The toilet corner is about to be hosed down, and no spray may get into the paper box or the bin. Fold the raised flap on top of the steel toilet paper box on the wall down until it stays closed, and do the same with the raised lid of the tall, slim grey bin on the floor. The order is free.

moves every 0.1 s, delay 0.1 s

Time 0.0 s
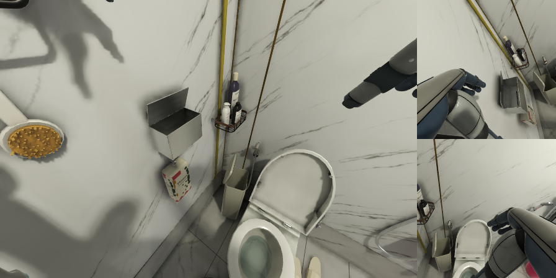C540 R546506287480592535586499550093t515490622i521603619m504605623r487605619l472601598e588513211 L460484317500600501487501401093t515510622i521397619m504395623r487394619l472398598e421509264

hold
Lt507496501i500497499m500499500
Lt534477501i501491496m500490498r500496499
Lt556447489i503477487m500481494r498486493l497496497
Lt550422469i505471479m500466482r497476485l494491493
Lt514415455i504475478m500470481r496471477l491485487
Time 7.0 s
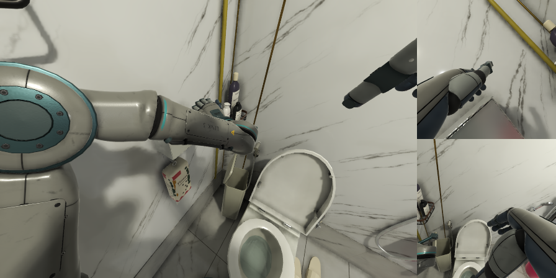C540 R546506287480592535586499550093t515490622i521603619m504605623r487605619l472601598e588513211 L503566367468569565530572438000t564405579i523411610m505408616r487414611l467423596e457514282

L519505495501507500500e505501501
L505502498e501501500
Le499500500
hold
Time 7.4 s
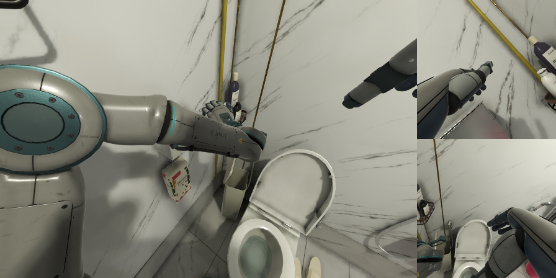C540 R546506287480592535586499550093t515490622i521603619m504605623r487605619l472601598e588513211 L508567366472568567526573437000t564405579i523411610m505408616r487414611l467423596e458514282

hold
R501502500 L501502500
R500505500e500505500 L501505500e500505500
R500508500e499509500 L500508500e500509500
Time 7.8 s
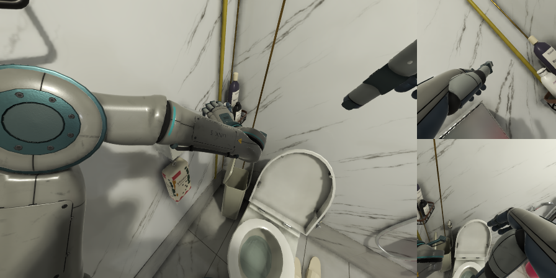C540 R546506287480592535586499550093t515490622i521603619m504605623r487605619l472601598e588513211 L508568366472568568526573437000t564405579i523411610m505408616r487414611l467423596e458514282

R500511500e499512500 L499511500e499512500
R500514500e499514500 L500514500e500514500
R500517500e499517500 L500518500e500518500
R500520500e500520500 L500520500e500520500
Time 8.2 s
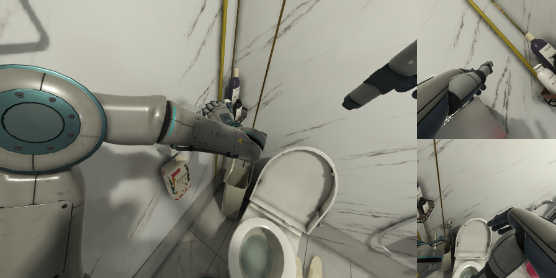C540 R546506287480592535586499550093t515490622i521603619m504605623r487605619l472601598e589512211 L508568366472568567526573437000t564405579i523411610m505408616r487414611l467423596e458513282

R500523500e501522501 L500523500e501521500
R500525500e503522501 L500525500e502522501
R500526500e503522500 L500525500e502521501
R500522501e501520500 L500521500e501520500
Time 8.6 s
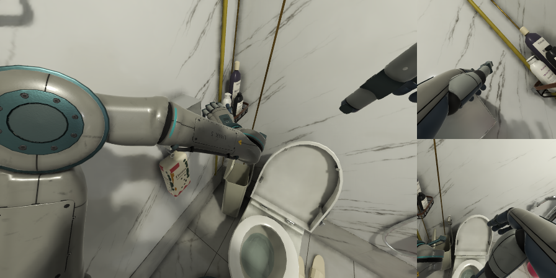C540 R546507287480592535586499550093t515490622i521603619m504605623r487605619l472601598e589512211 L508569366472568567526573437000t564405579i523411610m505408616r487414611l467423596e459513282

R500519500e499520500 L500519500e500520500
R500519500e499520500 L500519500e500521500
R500520500e499520500 L500520500e500520500
R500520500e500520500 L500521500e500520500
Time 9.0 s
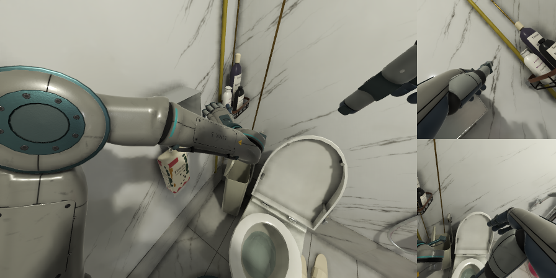C540 R546508287480592535586499550093t515490622i521603619m504605623r487605619l472601598e589513211 L508569366472568568526573437000t564405579i523411610m505408616r487414611l467423596e459515282

R500519500e500520500 L500520500e500520500
R500520500e500521500 L500520500e500521500
R500522500e500521500 L500521500e500521500
R500521500e500521500 L500520500e500520500
